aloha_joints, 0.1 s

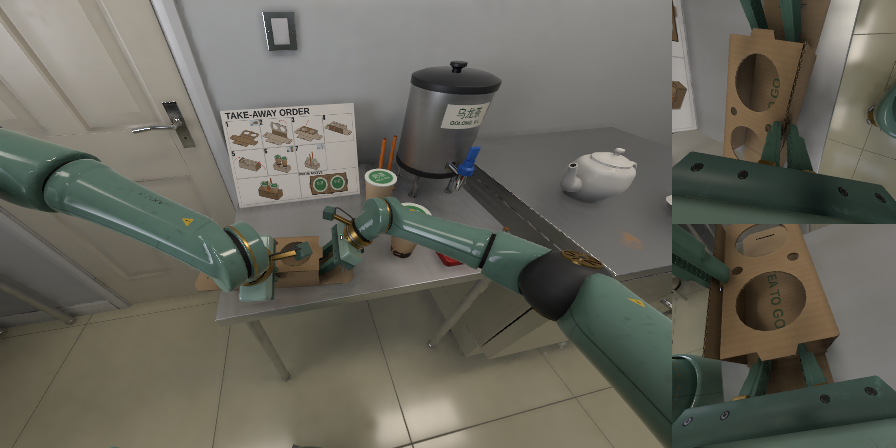R joints 82 9 -88 68 -91 62 -73, 520 106 17, -14 65 -75, 97 22 0, 37. L joints 119 42 -126 137 79 -88 52, 437 194 69, 45 9 -89, -87 -19 -46, 10. Torso joints 251. Base. Camera 184 13 489, 71 11 -69, 15 -99 0
[2.071, 0.729, -2.208, 2.400, 1.373, -1.532, 0.906, 0.09, 1.427, 0.157, -1.541, 1.193, -1.586, 1.090, -1.276, 0.34, 0.251, 0.000, 0.000, 0.000]

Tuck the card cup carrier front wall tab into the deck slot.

[2.071, 0.729, -2.206, 2.390, 1.383, -1.523, 0.889, 0.01, 1.465, 0.118, -1.592, 1.170, -1.626, 1.121, -1.234, 0.34, 0.250, 0.000, 0.000, 0.000]
